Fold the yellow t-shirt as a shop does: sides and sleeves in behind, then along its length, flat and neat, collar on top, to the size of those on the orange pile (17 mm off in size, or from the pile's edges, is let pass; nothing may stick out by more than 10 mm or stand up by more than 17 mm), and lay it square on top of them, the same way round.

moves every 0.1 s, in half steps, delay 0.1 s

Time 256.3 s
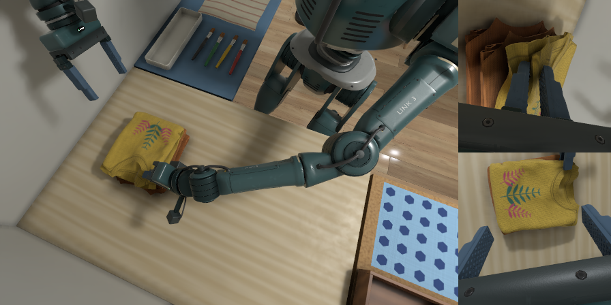C567 R436610335528588462475469408101e453582420 L449655295422558525445418517013e564609295

hold
L501500499500500500497
hold
L500500500
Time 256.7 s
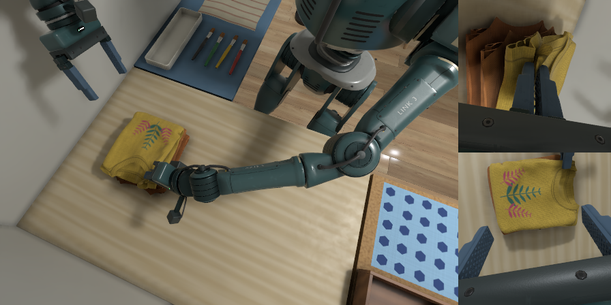C567 R436610335528588462475469408101e453582420 L449654295422558525445418517004e565608294

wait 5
L500498500
L501492499
L503486497
L504482499
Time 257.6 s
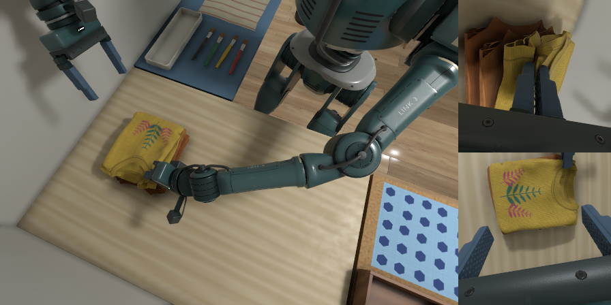C567 R436610335528588462475469408101e453582420 L449653295422558525445418517004e565608294

L506482497
L506482497
L504486499
L503490497
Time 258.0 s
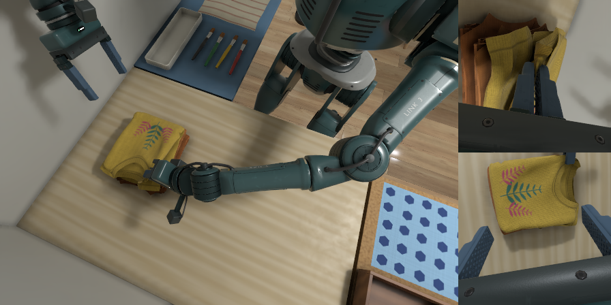C567 R436610335528588462475469408101e453582420 L450650295422558525445418517004e567606291

L501494499
hold
hold
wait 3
L501506499
